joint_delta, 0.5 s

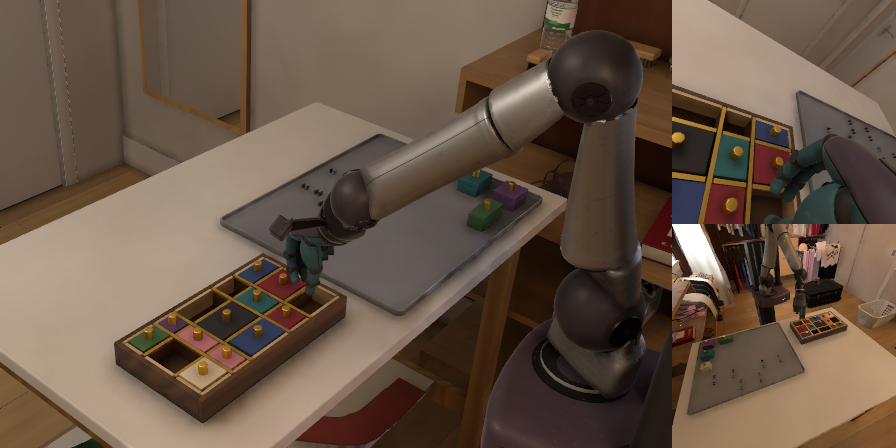R joints -53 16 -40 120 -41 27 82, 485 47 96, 1 -1 -100, 84 -54 1, 19, tips 15 30 125, 24 63 125, 7 64 126, -10 42 60, -21 40 54. Torso joints 585. Base. Camera -55 990 880, 39 -75 -53, -87 -50 6

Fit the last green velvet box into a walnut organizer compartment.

R634442400562476454439509t500496500i500504500m500505500r500498506l500500503 B500500500
